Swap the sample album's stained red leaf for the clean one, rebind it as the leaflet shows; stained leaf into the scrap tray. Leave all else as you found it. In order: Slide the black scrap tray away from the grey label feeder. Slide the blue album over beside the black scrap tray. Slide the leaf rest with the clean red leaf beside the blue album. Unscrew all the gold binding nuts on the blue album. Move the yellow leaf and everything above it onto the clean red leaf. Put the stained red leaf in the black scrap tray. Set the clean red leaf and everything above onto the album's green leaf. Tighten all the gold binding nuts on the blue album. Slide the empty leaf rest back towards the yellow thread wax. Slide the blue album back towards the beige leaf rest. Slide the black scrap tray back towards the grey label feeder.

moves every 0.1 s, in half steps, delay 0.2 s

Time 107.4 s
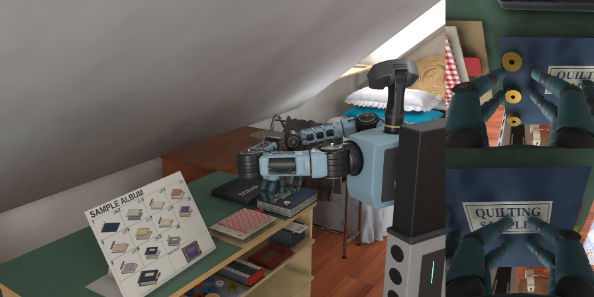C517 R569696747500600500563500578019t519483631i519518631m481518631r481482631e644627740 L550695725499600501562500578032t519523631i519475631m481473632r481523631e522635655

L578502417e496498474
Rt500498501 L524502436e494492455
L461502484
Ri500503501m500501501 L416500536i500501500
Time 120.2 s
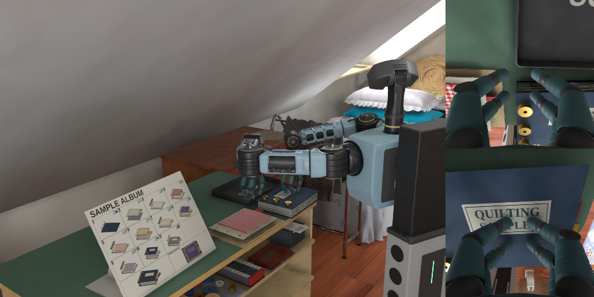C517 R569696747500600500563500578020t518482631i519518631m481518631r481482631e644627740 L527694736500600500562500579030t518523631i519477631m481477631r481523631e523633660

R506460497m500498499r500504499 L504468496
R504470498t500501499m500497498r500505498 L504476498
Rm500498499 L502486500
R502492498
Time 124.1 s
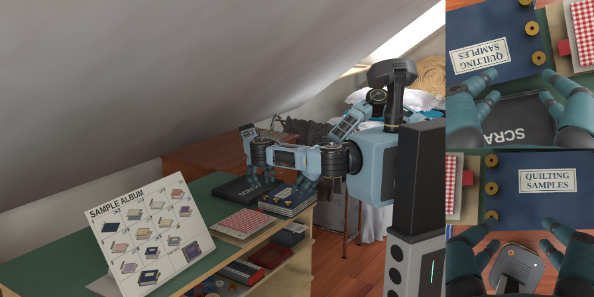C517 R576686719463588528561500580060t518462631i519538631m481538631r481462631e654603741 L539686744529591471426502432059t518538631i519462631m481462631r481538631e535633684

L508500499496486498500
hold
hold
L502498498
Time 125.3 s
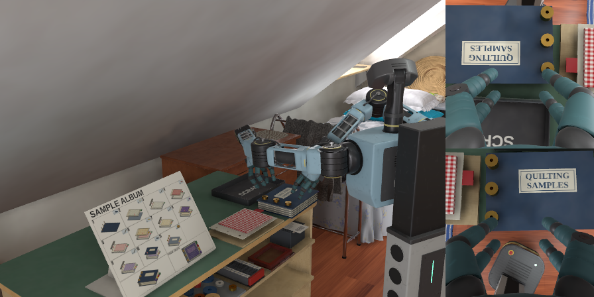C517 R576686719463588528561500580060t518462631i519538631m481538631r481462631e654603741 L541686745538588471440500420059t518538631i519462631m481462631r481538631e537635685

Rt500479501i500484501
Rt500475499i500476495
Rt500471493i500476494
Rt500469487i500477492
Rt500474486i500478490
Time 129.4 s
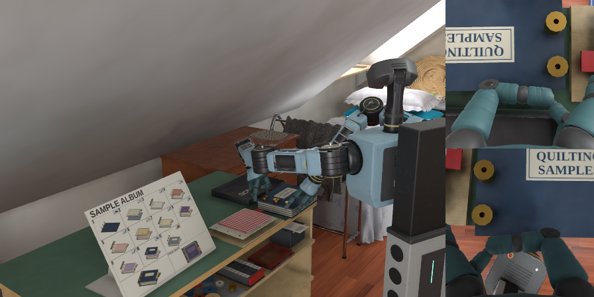C517 R574701718461588527558500582055t518408615i519479585m481538631r481462631e648612740 L541701743537588471438500421054t518592615i519521585m481462631r481538631e537641684

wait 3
R500498500 L506498497
R498498504 L509498495
R493498505502500498500 L513498491500502500500
R491500509 L515498489
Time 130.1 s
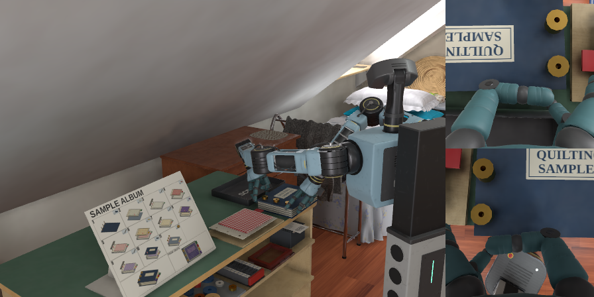C517 R574701718461588527558501582055t518408615i519479585m481538631r481462631e648612741 L541701743537588471438500421054t518592615i519521585m481462631r481538631e536641684

R491498507 L515498489
R493498505 L511496491
R496492504 L509494493
R498488504 L509490495
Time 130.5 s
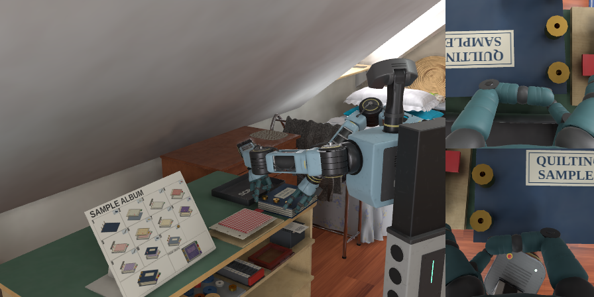C517 R572701719462589527558499582055t518408615i519479585m481538631r481462631e648612740 L543701741536589471438500422054t518592615i519521585m481462631r481538631e535641682

R497484506 L509484495
R497480506502500502500 L511482495
R495482506 L511482495
R495484506r500501500 L511486495
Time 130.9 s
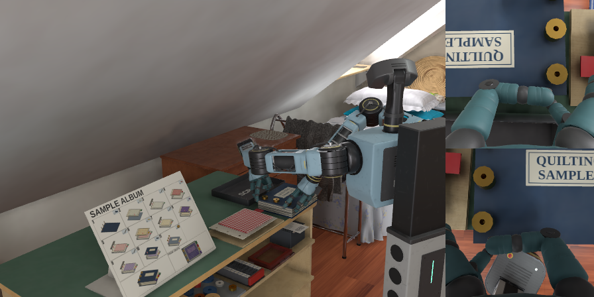C517 R572700719463589527558499581055t518408615i519479585m481538631r481462631e648612740 L543700741536589472438500421054t518592615i519521585m481462631r481538631e534641681

R495488506 Lm500501500r500499500
hold
hold
L509498493
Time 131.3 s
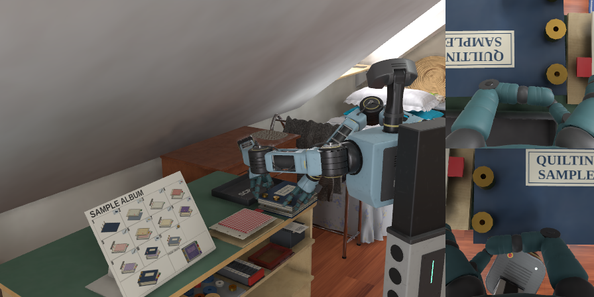C517 R572698719463589527559499581055t518408615i519479585m481538631r481462631e648611740 L543698741536589472438500421054t518592615i519521585m481462631r481538631e534640681

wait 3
R495490506 L511494493
R495482506 L511486493
R495470506e506482499 L511474493
R495462506 L511464493
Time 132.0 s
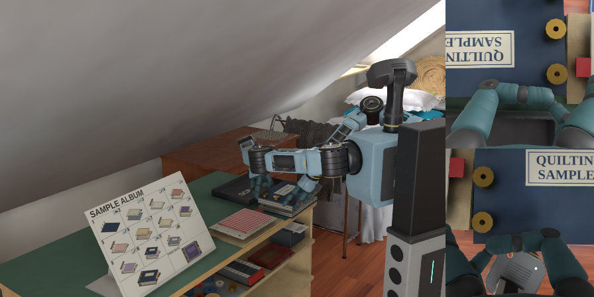C517 R572697719463589527559499581055t518408615i519479585m481538631r481462631e648611740 L543697741536589472438500421054t518592615i519521585m481462631r481538631e534640681

R495456506 L511456493
R495452506 L511454493
R500454502 L515456489r500499500
R504456496 L520460484
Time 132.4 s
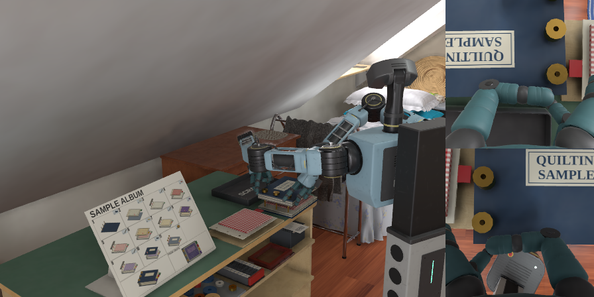C517 R572692719463589527558499581055t518408615i519479585m481538631r481462631e650608740 L543691741536589472438500421054t518592615i519521585m481462631r481538631e533638681

R518466482r500500501 L533470469498502496500
R529476465 L545480452
R541486452 L556488439
R543492448 L558494435
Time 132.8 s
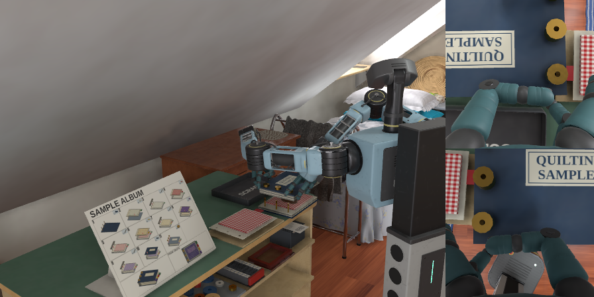C517 R574686717463589527558499581055t518408615i519479585m481538631r481462631e652604740 L545685739536589472438500421054t518592615i519521585m481462631r481538631e531635678

R538494455 L554496443m500499500r500501500
R527496468 L542498454
R515496485r500501499 L531498471
R504496496
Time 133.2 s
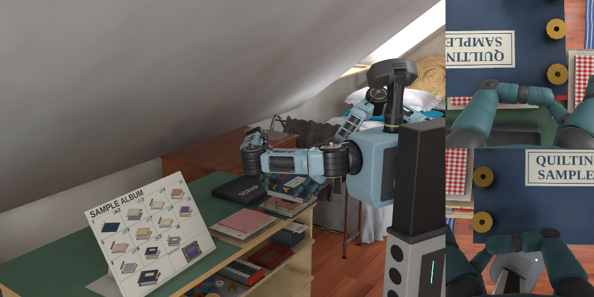C517 R581685709463589527558500581055t518408615i519479585m481537631r481461632e652601739 L552684731536589472438500421054t518592615i519521585m481463631r481537631e527636670

Lr500499500
hold
hold
Lm500500501 B499503500
B496510500
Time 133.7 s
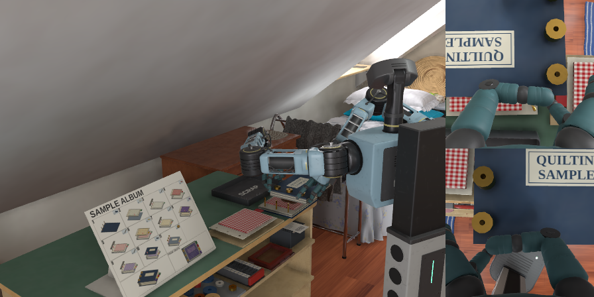C517 R583685706463589527559499581055t518408615i519479585m481538631r481462631e652601738 L554684728536589472438500421054t518592615i519521585m481462630r481538631e526636667

B491520500
Lm500501500 B486530501
Lm500501500 B481540501
B478547501
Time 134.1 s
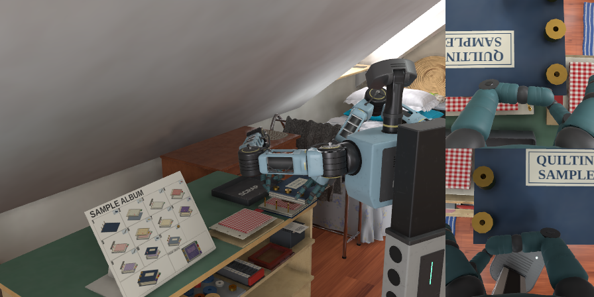C517 R581685703463589527559500581055t518408615i519479585m481538631r481462630e649601735 L552684725536589471438500421054t518592615i519521585m481462631r481538630e523636663

B476553501
B475556501
B474557500
B474557501
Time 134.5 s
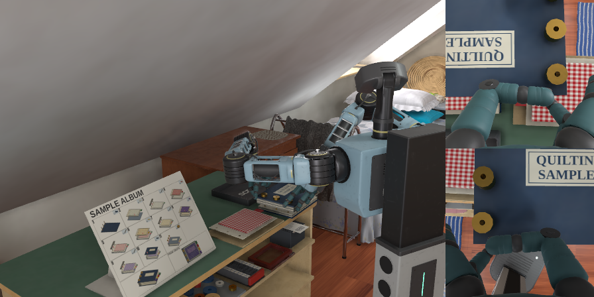C517 R567685685463589527558499581055t518408615i519479585m481538631r481462630e635600718 L537684707536589472439500421054t518592615i519521585m481462631r481538630e509636646

B475554501
B477549501
B481543501
B485535500
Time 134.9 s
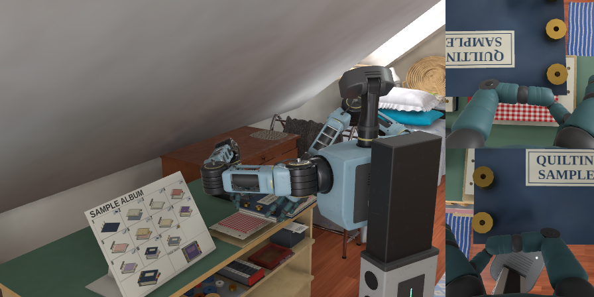C517 R549685664463589527558499581055t518408615i519479585m481538631r481462630e618601697 L520684686537589472439500421054t518592615i519521585m481462631r481538630e492636625

B489525500
B493514500
hold
hold
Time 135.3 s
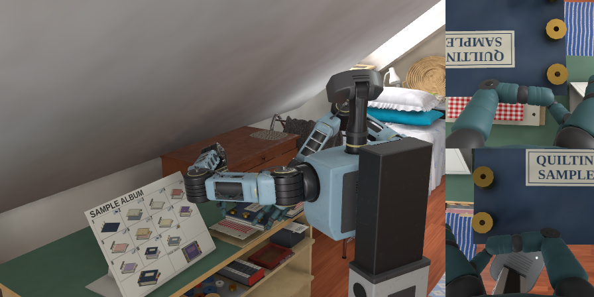C517 R539685651463589527558499581055t518408615i519479585m481538631r481462630e607600684 L509684673537589472439500421054t518592615i519521585m481462631r481538630e481636612

hold
Lm500499500
hold
hold
